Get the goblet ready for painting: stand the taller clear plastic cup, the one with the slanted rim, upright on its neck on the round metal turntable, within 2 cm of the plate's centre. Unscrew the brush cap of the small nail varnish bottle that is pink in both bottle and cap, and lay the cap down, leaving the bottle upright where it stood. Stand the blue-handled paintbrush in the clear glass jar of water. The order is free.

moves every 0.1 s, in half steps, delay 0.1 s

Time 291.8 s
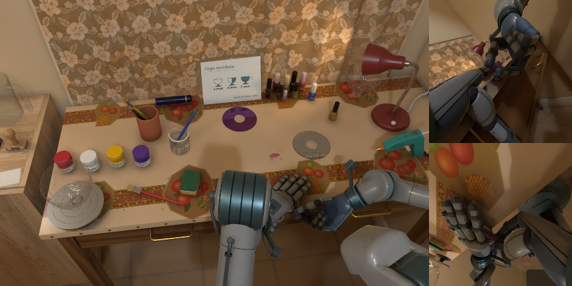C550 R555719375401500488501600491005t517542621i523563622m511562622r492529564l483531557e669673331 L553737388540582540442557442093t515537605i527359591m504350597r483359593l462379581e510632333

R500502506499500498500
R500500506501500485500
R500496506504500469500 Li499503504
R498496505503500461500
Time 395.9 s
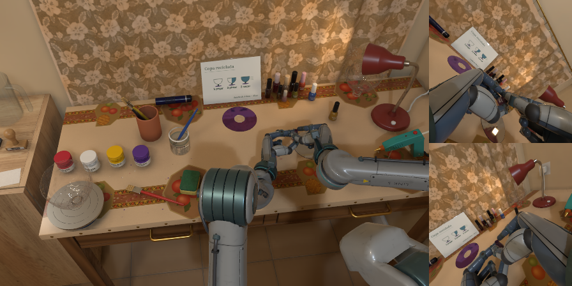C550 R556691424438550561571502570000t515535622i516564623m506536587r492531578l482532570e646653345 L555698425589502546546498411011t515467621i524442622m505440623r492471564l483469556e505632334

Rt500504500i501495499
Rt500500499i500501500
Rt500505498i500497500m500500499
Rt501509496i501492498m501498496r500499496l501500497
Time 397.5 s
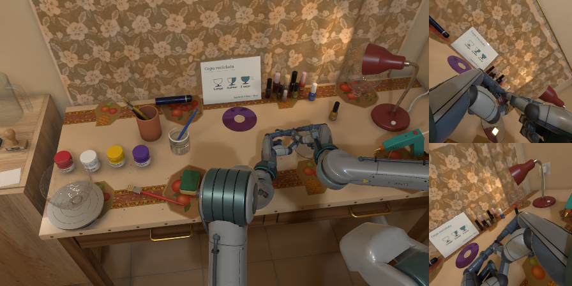C550 R556691424438550561571502570000t515538621i516560622m507532574r492528566l483530558e646653345 L555698425589502546546498411019t515469621i524436623m506434623r492471571l483469562e505632334

Rt501505498i501496499m500501498r499501498l501500501 Lt500504500m500498500r500499503l499499505
Rm500501500r499501499l501500502 Lt500501500r500499501
Rm500501502r499501500l501500503
hold
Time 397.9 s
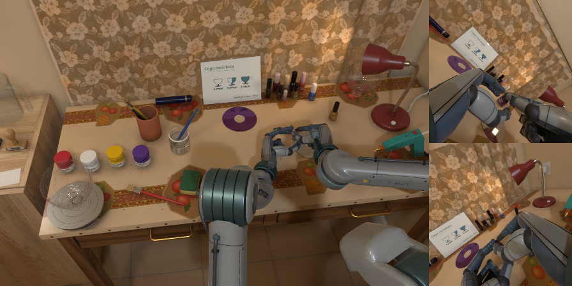C550 R556691424438550561571502570000t515538621i516561622m507532572r492529565l483531557e646653345 L555698425589502546546498411035t515477622i524428623m506428623r491469578l482468570e505632334

hold
hold
hold
hold
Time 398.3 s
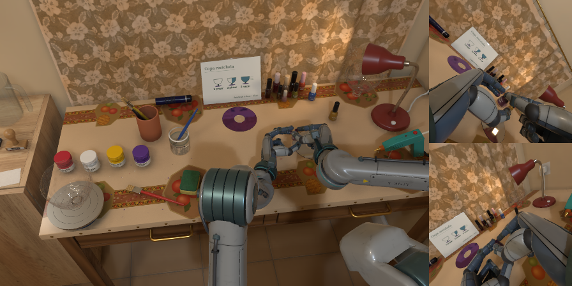C550 R556691424438550561571502570000t515538621i516561622m507533573r492529566l483531559e646653345 L555698425589502546546498411034t515477622i524428623m506428623r491468578l482468570e505632334

hold
hold
hold
L487500494
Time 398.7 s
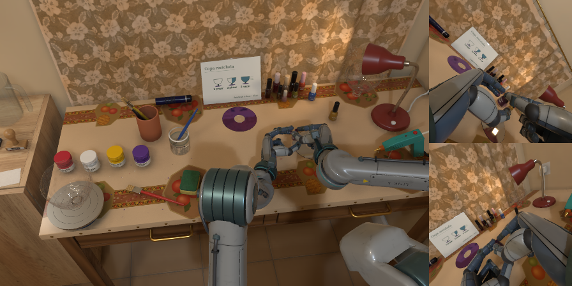C550 R556691424438550561571502570000t515538621i516561622m507533573r492529566l483531559e646653345 L555698425589502546546498411034t515477622i524428623m506428623r491468578l482468570e505632334

L475502488
L461502480
L452502476
L446502478
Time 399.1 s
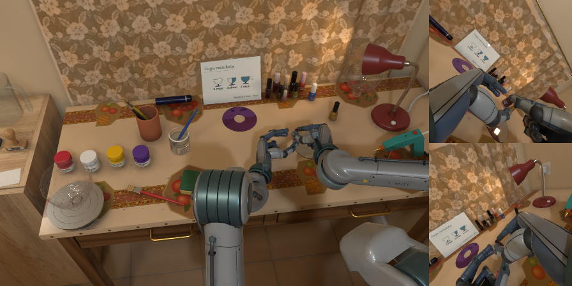C550 R556691424438550561571502570000t515538621i516561622m507533573r492529566l483531559e646654345 L550698422589502546546498411034t515477622i524428623m506428623r491468578l482468570e501631332

R501502502 L442500480
R499508515 L431494479e462490475
R498516530 L421490481
R497524547500502500500 L414486483
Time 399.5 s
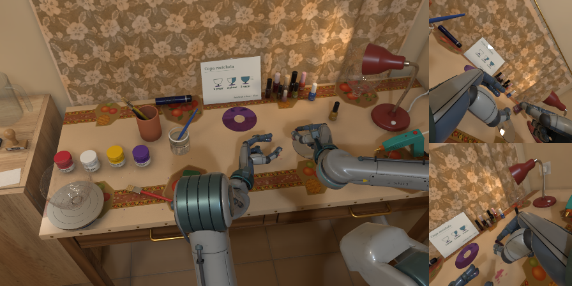C550 R556691425438550561571502570000t515538621i516561622m507533573r492529566l483531559e645654345 L537698417589502546546498411034t515477622i524428623m506428623r491468578l482468570e493629328

R494530563 L412484484
R493534572500506500500 L419486486
R490536575500510500500i500493499 L431488490
R486534577500516500500t502507498i501492499m500500499r500500497l500500501 L449490492
